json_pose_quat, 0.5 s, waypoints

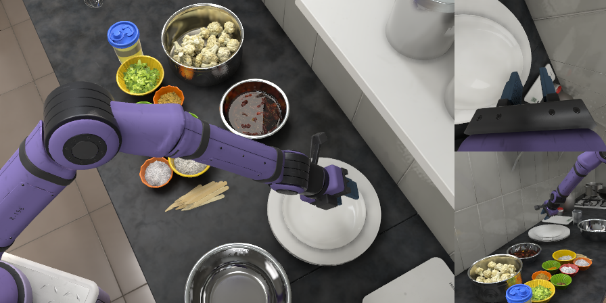R 680 -759 141, 24 -65 -71, 25 -67 70, 34. Camera 235 -675 1177, 41 17 -90, 30 -95 -4
{"arm": {"position": [0.680, -0.759, 0.141], "rotation": [0.372, 0.911, 0.165, 0.067], "gripper": 0.034}}

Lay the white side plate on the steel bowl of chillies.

{"arm": {"position": [0.694, -0.793, 0.105]}}
